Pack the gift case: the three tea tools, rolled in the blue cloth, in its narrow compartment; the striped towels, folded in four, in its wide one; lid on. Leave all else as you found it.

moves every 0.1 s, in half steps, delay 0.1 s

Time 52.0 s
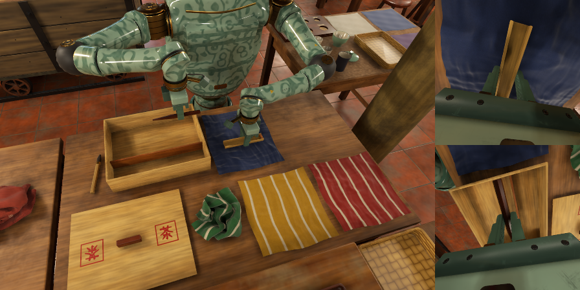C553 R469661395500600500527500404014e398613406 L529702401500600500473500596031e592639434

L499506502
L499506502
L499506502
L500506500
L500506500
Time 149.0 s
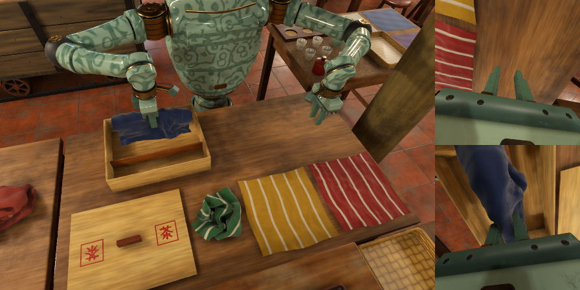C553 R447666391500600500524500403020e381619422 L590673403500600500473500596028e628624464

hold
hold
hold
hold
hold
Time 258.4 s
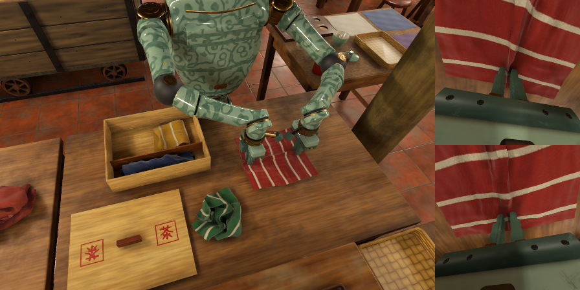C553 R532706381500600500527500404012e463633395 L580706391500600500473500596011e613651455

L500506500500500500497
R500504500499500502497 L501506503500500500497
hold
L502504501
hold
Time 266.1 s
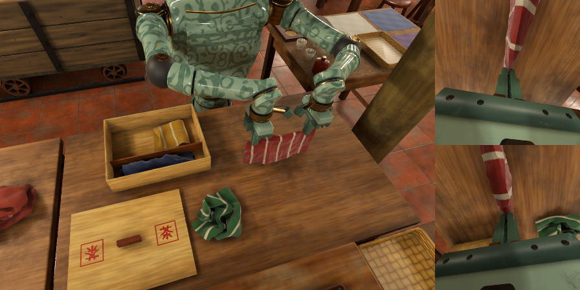C553 R532675379500600499527499404002e461614394 L580675390500600500473500596002e617631451

hold
hold
hold
hold
hold
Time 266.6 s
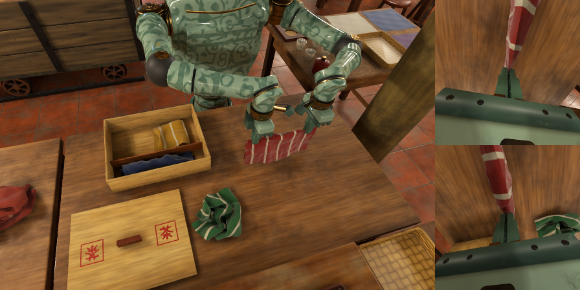C553 R532674379500600499527500404002e461613394 L580674390500600500473500596002e617631451

hold
hold
hold
hold
hold
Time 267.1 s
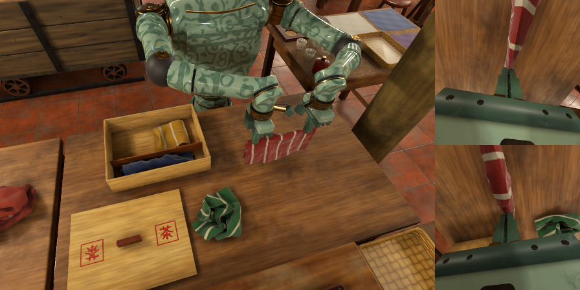C553 R532674379500600499527500404002e461613394 L580674390500600500473500596002e617631451

hold
hold
hold
hold
hold
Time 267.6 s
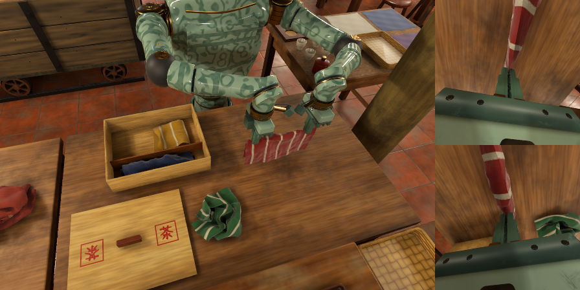C553 R532674379500600499527500404002e461613394 L580674390500600500473500596002e617631451

hold
hold
hold
hold
hold
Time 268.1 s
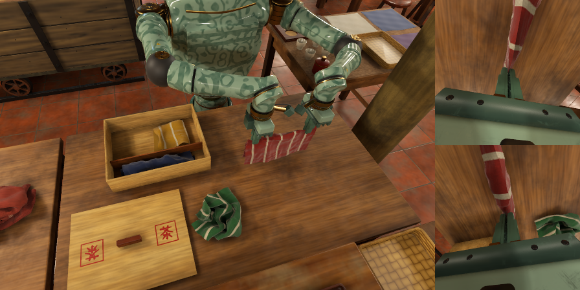C553 R532674379500600499527500404002e461613394 L580674390500600500473500596002e617631451

hold
hold
hold
hold
hold
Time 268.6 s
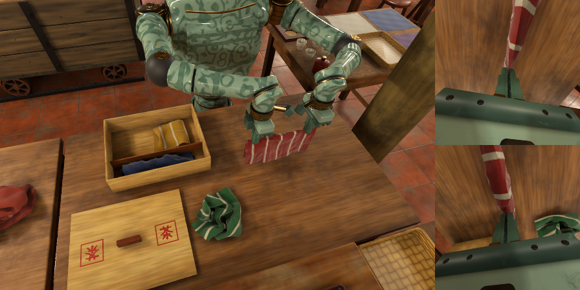C553 R532674379500600499527500404002e461613394 L580674390500600500473500596002e617631451

R499500502 L501500503
R497506505498500499500 L499508506498502499500
R497514510496500498500 L497514510495502497500
R496518512495502497500 L496516512494500499500
R495518513493502496500 L498518513494500499500
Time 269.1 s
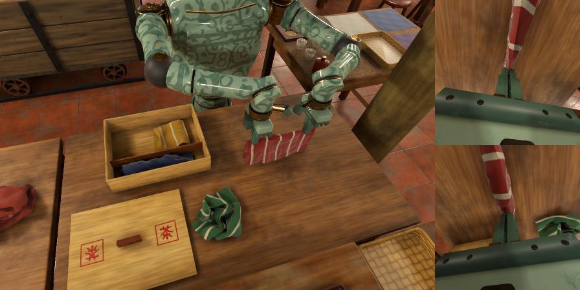C553 R532676380501600498527498404002e460614393 L580676391501600497474503596002e618632452

R494516520490500497500 L496518521490500497500
R491516527487500498500 L493516528488500496500
R490514533487500498500 L493514532487500495500
R491514531488500496500 L493514532488500496500
R491518527488500496500 L493516528490500497500
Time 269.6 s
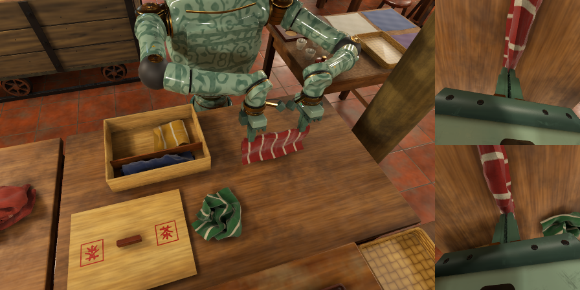C553 R530680386504599488526488404002e456615393 L578680397504599488474512596002e622637458

R493520523490500497500 L494518524490500497500e510524525
R494518521492500498500 L494520524490500497500
R493520523489500499500 L494520524490500497500
R493518523489500499500 L494518521490500497500
R494518521490500497500 L495518522490500497500
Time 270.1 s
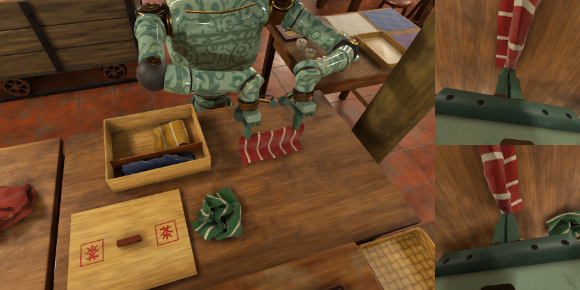C553 R528686393507597477526476406002e455616392 L576686405506597477475524594002e625642465

R494520521490500497500 L495520522490500497500
R494520521490500497500 L494520521490500497500
R494522521490500497500 L495522522490500497500
R494524521490500497500 L495524522490500497500
R494526521489500499500 L494526521490500497500
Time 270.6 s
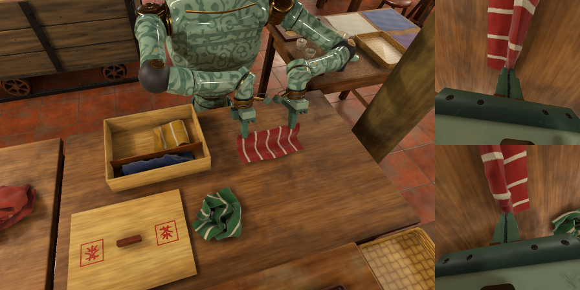C553 R526692399510594468525467409002e456618392 L575692410509594468475533591002e626646472

R494526521489500499500 L495526522490500497500
R494524521490500497500 L495526522490500497500
R494524521490500497500 L494524520490500497500
R494524520489500499500 L494522520490500497500
R495522518489500499500 L497522519488500496500
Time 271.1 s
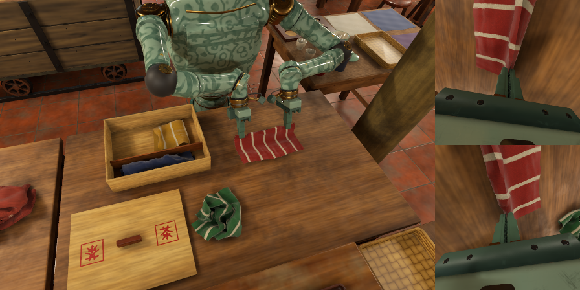C553 R525699405512591459524458413002e459622393 L573699416511591459476542588002e627651478

R495520515490500497500 L495520518488500496500
R495518515490500497500 L496518516491500495500
R495512509494500499500 L497510510495500497500
R498502504
hold
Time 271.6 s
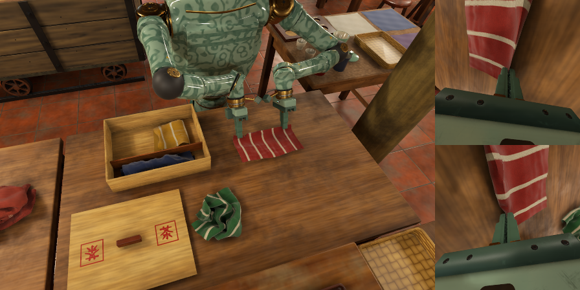C553 R524704408514587452523450416002e463626394 L572704420513587452478550584002e626655483

L500500500
R500500500500500500507 L500500500500498500507
R500498500 L500498500502498501500
R499496502502500501507 L500496500504500502507
R499494502504500502500 L500494500
R499494502505500503500 L498494504504500502500
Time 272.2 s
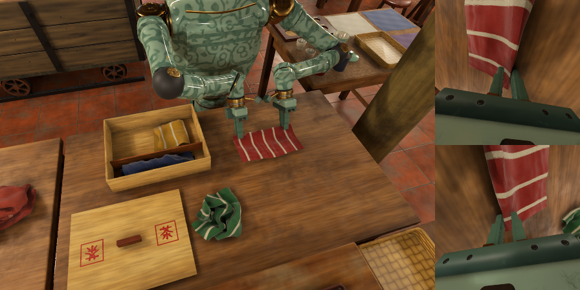C553 R524704408514587453523451416016e463626394 L572704420513587453477549584016e626655483

R497494510509502505500 L496494512510498503500
R496494521512500504500 L494494520514500503500
R494494524514500503500 L494494521514500503500
R493494523514500503500 L494494521514500503500
R495496513510500503500 L495496513510500503500
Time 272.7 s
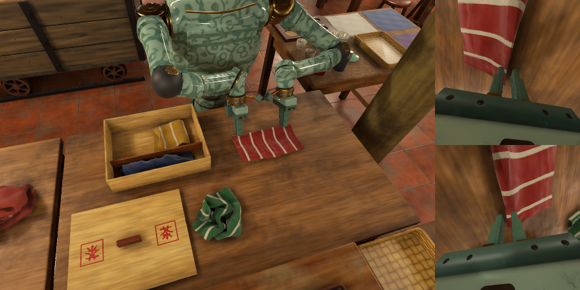C553 R523702412510592461524460412016e462624394 L571702423511592462475540588016e627653481

L497498505
hold
hold
hold
R498482499509510500500 L505480498508500502500
R496464498519518498500 L508458497515500505500
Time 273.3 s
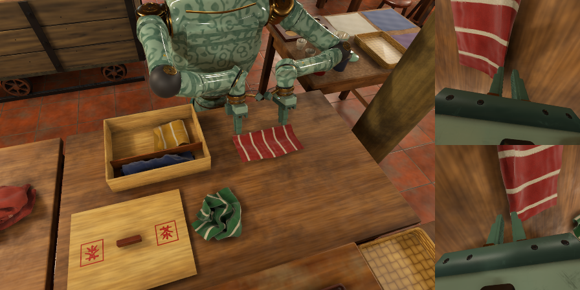C553 R522702413509593465525464410016e462624394 L571702425510593466475536590016e627653481

R496458498521522497500 L511450497520500506500
R496460498521524497503 L510454498520502506503
R498474495514526498500 L512466495513502505500
R499492488508530497503 L513478491508500502500
R502498487504532497500 L514484489504500500500
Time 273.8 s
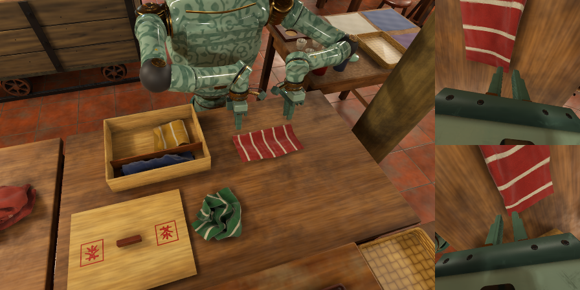C553 R522693412505598480507479402019e457617392 L573691424505598479474521594019e629644476

R500500487504532497500 L514486489504500502504
R499500488505532498500 L514484489504500502500
R499498488505532498505 L514484489504500500500
R500498487504532497500 L513486488506500501500
R500500487504532497503 L512486490506500501504
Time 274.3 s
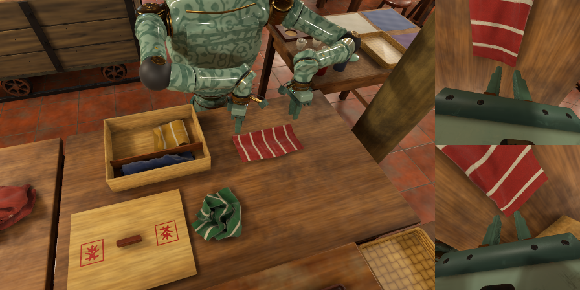C553 R522692408501599484473485405027e457616393 L578686421504599485474516595023e630640475

R500500487505534496500 L513484491504500500500
R499498488505532496500 L514484489504500502500
R499498488505532498500 L514486489504500502500
R500500487505532498505 L514486489504500500505
R500500487504532497500 L514484489504498500500
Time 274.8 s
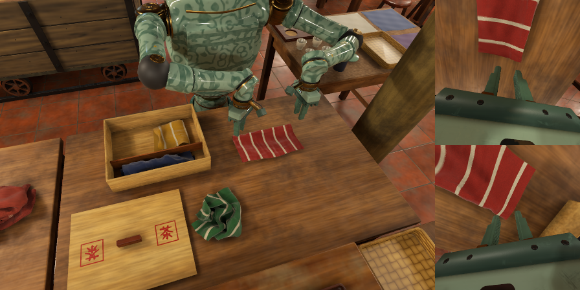C553 R522692405499599489445490417030e456614392 L582683418502599489474511596027e630638474

R499498488504532497503 L514484489504500502500
R502498487504532497500 L514484489504500502500
R502498487505532498503 L515486492504500500504
R500498487506532496500 L513486491504500500500
R499500488505532496500 L514484489504500500500
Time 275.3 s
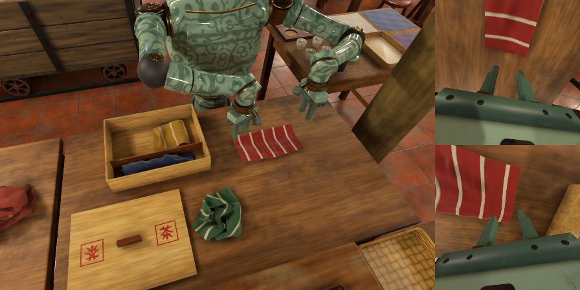C553 R522692401498600494421494438041e456613392 L586679415501600494474506596036e630635473

R499500488504532497500 L514484489506500501500
R502498487504532497505 L514486489505500503504
R502498487504532497500 L513486491504500502500
R501498489505530498500 L513486491503500499500
R499498493504518497500 L507490495503500499500
